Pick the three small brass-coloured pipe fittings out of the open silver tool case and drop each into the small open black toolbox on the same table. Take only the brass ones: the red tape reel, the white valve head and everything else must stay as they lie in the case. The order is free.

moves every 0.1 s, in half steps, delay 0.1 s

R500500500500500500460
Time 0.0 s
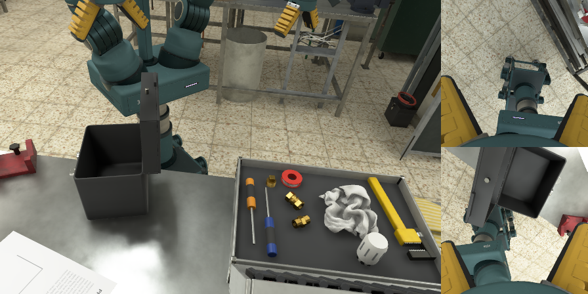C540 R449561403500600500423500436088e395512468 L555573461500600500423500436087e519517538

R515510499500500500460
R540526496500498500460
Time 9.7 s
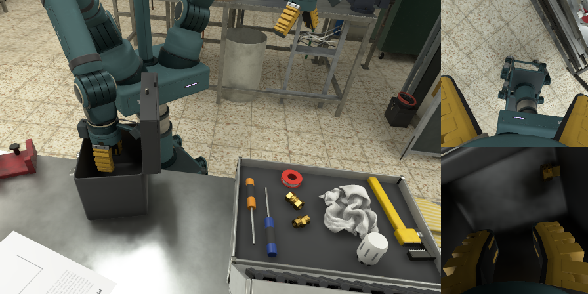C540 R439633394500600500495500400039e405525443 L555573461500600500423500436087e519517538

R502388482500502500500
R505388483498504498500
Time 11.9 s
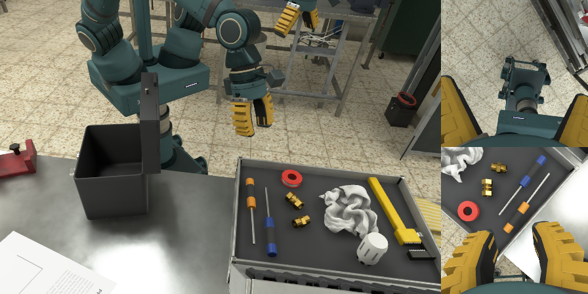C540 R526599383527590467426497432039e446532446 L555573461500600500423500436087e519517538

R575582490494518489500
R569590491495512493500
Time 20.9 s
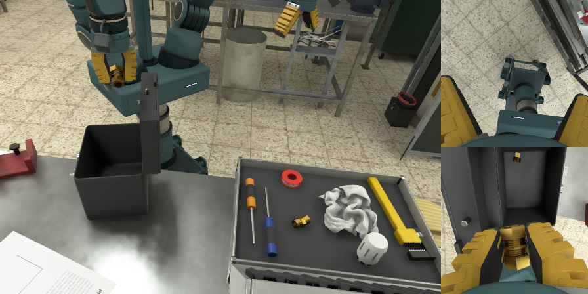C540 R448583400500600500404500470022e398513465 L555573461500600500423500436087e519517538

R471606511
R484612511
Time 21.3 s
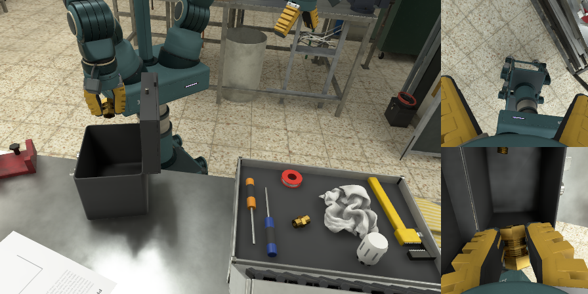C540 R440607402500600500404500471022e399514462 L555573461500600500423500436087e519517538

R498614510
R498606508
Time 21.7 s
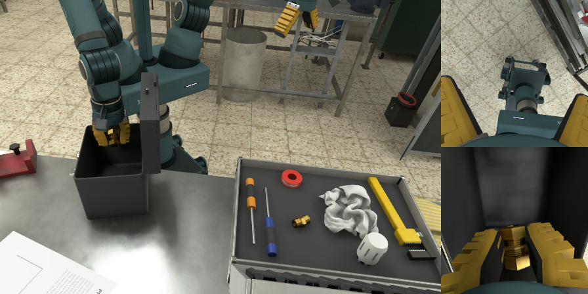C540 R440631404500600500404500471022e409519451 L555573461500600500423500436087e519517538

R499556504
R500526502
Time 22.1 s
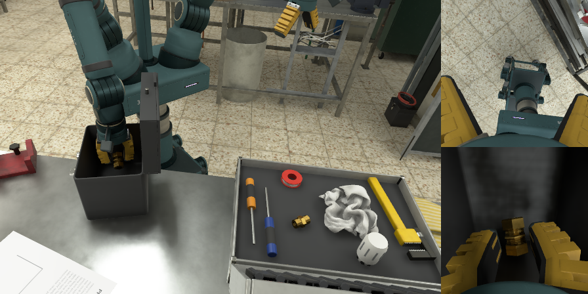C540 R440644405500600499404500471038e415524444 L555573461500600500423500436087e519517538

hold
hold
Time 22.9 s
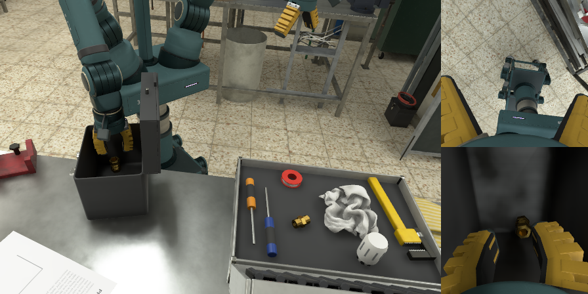C540 R439632404500600499404500471037e409519450 L555573461500600500423500436087e519517538

R500384490498498500500
R502384490493498496500
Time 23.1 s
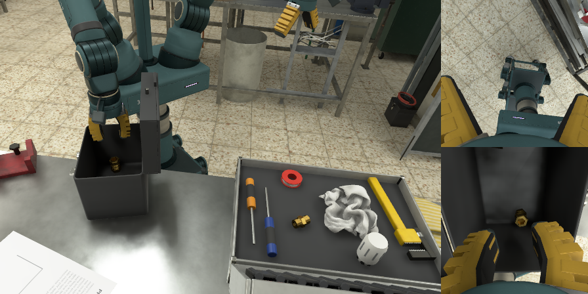C540 R439620403500600499404500471037e404516457 L555573461500600500423500436087e519517538

R506384489487498495500
R514388489485498495500
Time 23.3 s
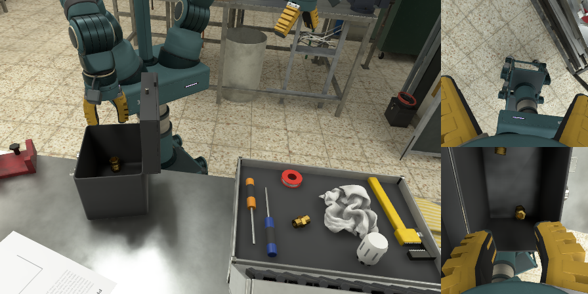C540 R440608402501600496405500470050e398514463 L555573461500600500423500436087e519517538

R525392485485496493500
R540394481483496493500
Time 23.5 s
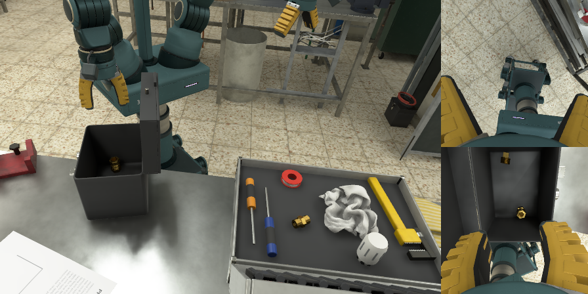C540 R441596401503599491405500469051e393513468 L555573461500600500423500436087e519517538

R555406480483498495500
R574424476483498495500
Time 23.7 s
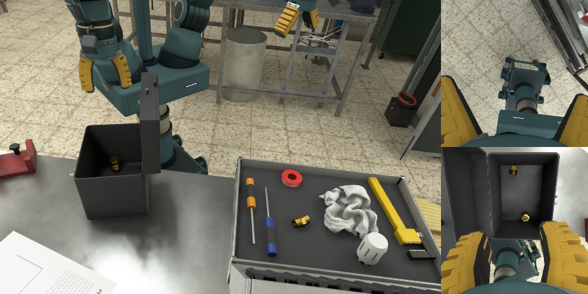C540 R445584399507599484405501468051e391512470 L555573461500600500423500436087e519517538

R591446473483496495500
R605472474483496495500
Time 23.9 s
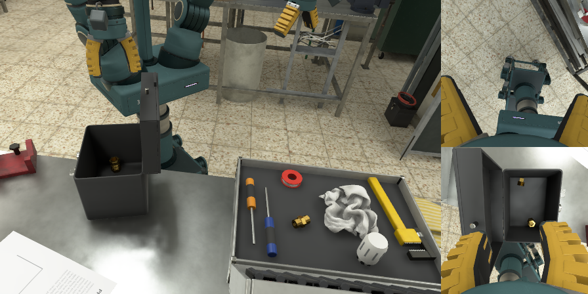C540 R452575397509597478406501467051e393512470 L555573461500600500423500436087e519517538

R611494475481496492500
R613514475481496492500
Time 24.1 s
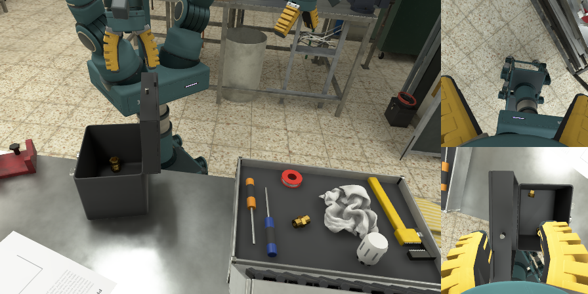C540 R463572394511596473406501465051e399512467 L555573461500600500423500436087e519517538

R611530477481498492500
R608542478481498492500
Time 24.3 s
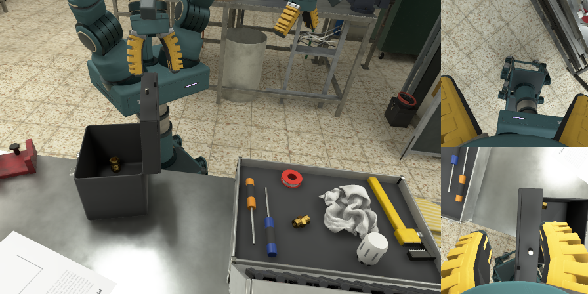C540 R475573391514593466407501464051e406513464 L555573461500600500423500436087e519517538

R604546480481496492500
R600550481481496492500
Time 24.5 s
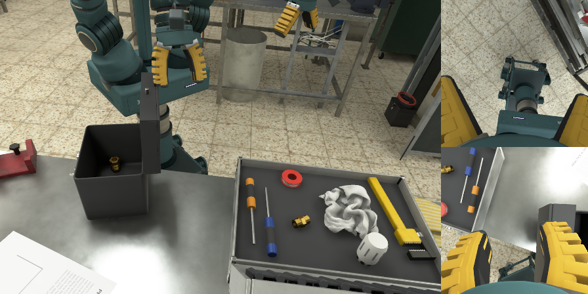C540 R486577389516590460407500464051e414514460 L555573461500600500423500436087e519517538

R600554481483496493500
R600558479483496493500
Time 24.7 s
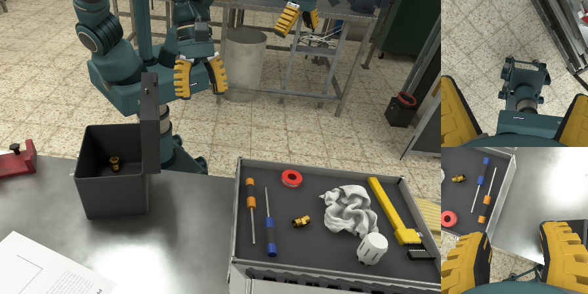C540 R497582387519587455407500462051e423516458 L555573461500600500423500436087e519517538

R596560478481496492500
R594562478481496492500
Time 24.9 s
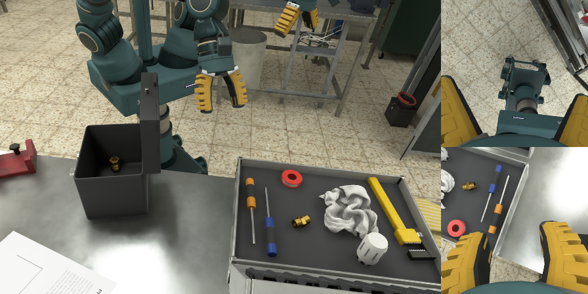C540 R508588385521584450408500461051e432520455 L555573461500600500423500436087e519517538

R594564478483496493500
R592566475487498493500
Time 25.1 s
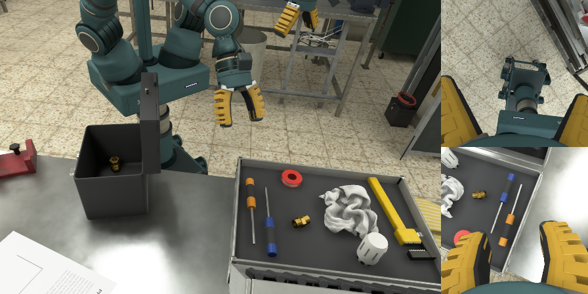C540 R518594382524580445408500460051e442524454 L555573461500600500423500436087e519517538

R589570475491500496500
R585576474
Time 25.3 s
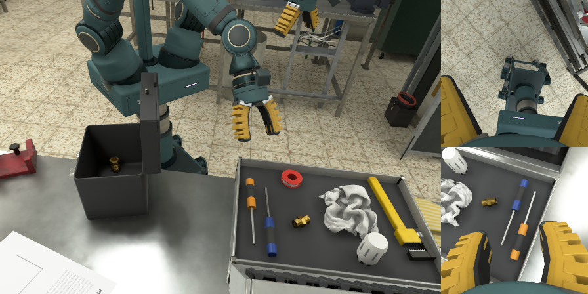C540 R528601380526577442409500459051e452530453 L555573461500600500423500436087e519517538

R579582471
R567586468
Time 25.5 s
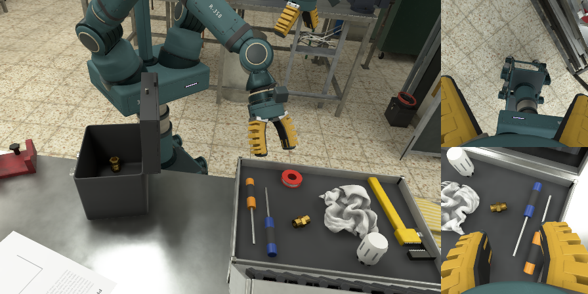C540 R537609377526576440409500459051e461539451 L555573461500600500423500436087e519517538

R558592466
R538580471
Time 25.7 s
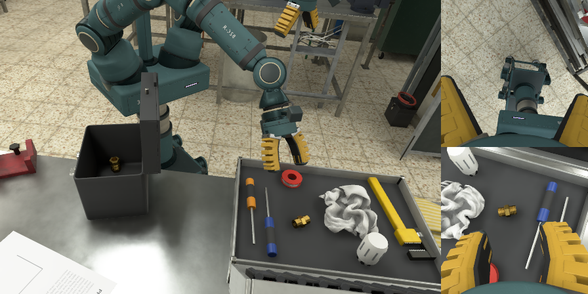C540 R545618374526576440409500459051e468549448 L555573461500600500423500436087e519517538

R519562477
R507536487
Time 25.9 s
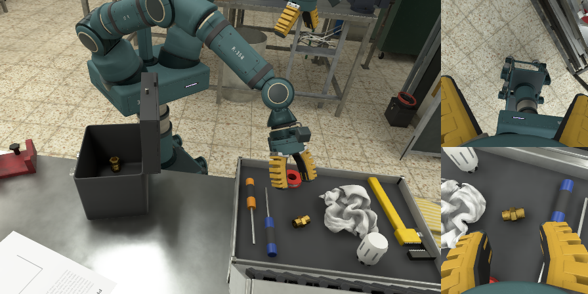C540 R550626371526576440409500459051e473558446 L555573461500600500423500436087e519517538

R501514494
hold
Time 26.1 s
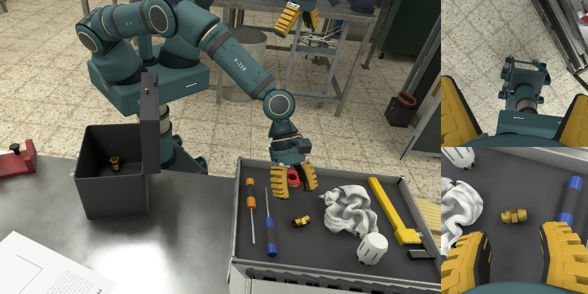C540 R551631370526576440409500459051e474562445 L555573461500600500423500436087e519517538

hold
R505518487498498500500
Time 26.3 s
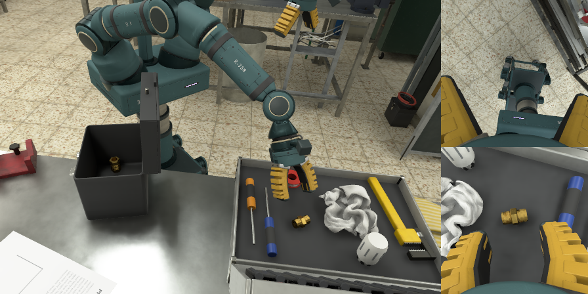C540 R551631369527575440409500459051e474562445 L555573461500600500423500436087e519517538

R512536472
R516550462498500498500
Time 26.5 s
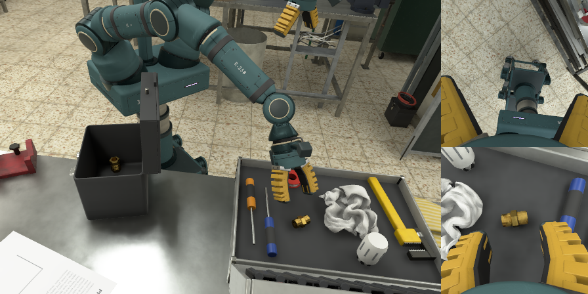C540 R551633368527575440409499458051e475564444 L555573461500600500423500436087e519517538

R518548461498500498500
R514540468
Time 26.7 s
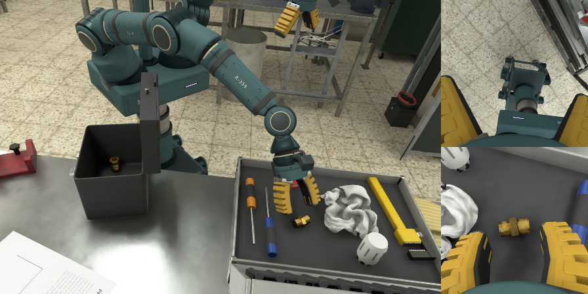C540 R553639363528575439409500459051e476571442 L555573461500600500423500436087e519517538

R511528478500500500460
R505514487500500500460
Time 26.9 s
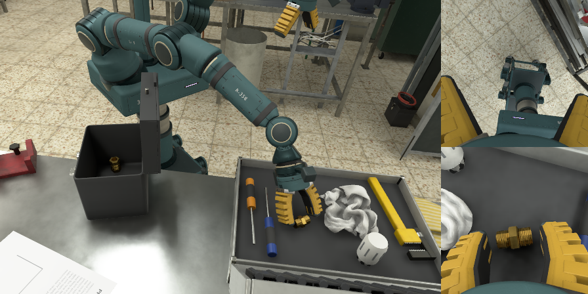C540 R555643360528575439409500459051e477580440 L555573461500600500423500436087e519517538

R501506494498500500460
hold
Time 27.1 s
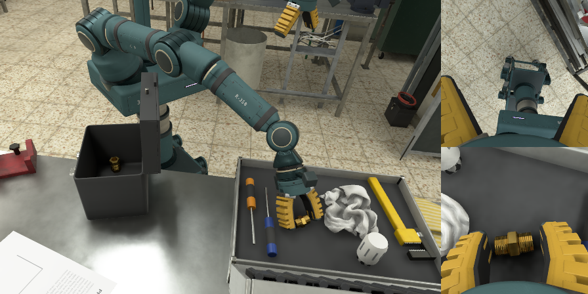C540 R555644359527575439409500459048e477584439 L555573461500600500423500436087e519517538

R502500502500500500461
R502502500
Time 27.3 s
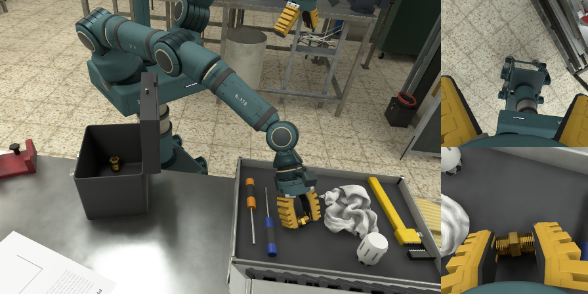C540 R555643359528574439409500459036e477585439 L555573461500600500423500436087e519517538

hold
hold
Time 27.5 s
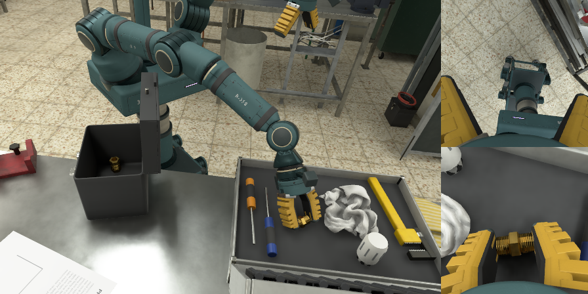C540 R555643359528574439409500459036e477585439 L555573461500600500423500436087e519517538

hold
hold
R489478502
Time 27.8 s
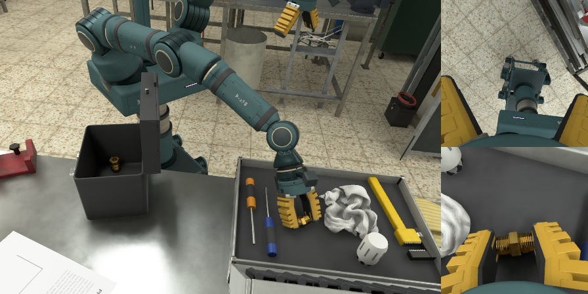C540 R555643359528574439409500459035e477585439 L555573461500600500423500436087e519517538

R478452506
R466418510
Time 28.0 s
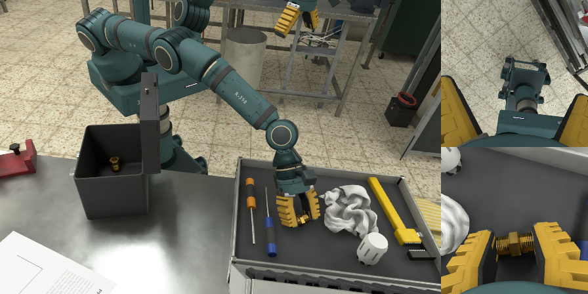C540 R554641359528574439409500459035e477583439 L555573461500600500423500436087e519517538

R457406512
R459410510
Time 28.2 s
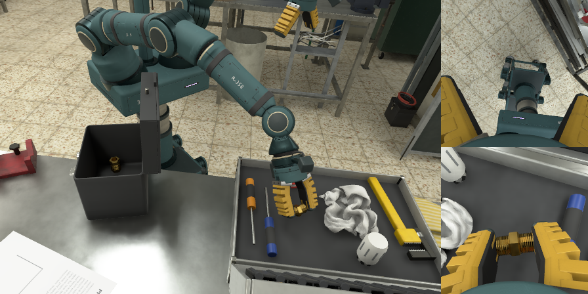C540 R550632361528574439409500459035e474572440 L555573461500600500423500436087e519517538

R466434510
R479462504
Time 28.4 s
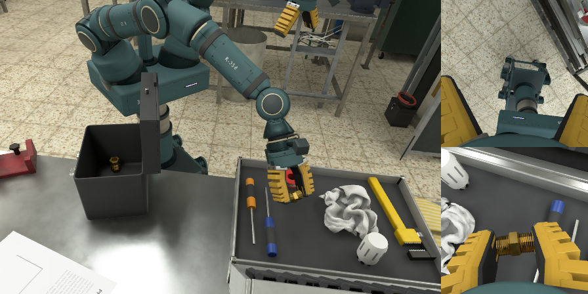C540 R546623362528574439409500459035e470561441 L555573461500600500423500436087e519517538

R492486500
hold
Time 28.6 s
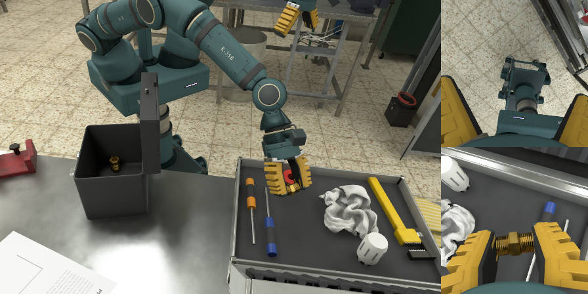C540 R544620362528574439409500459035e468556442 L555573461500600500423500436087e519517538

hold
R485476503
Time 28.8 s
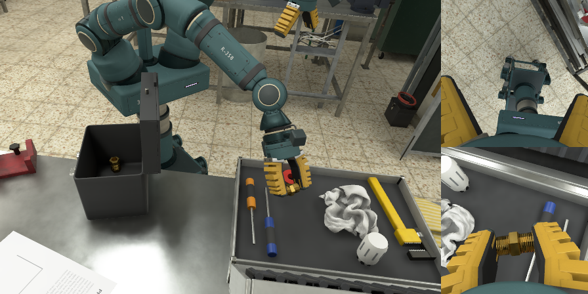C540 R544620362528574439409500459035e468556442 L555573461500600500423500436087e519517538

R468450508
R449428512504498501500e444432503
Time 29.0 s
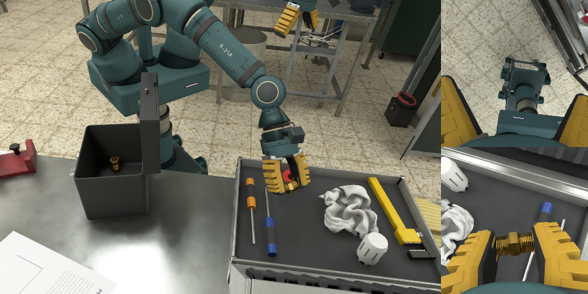C540 R542617362528574439409500459035e467554442 L555573461500600500423500436087e519517538

R436420516507496505500e429428500
R424418514511494508500
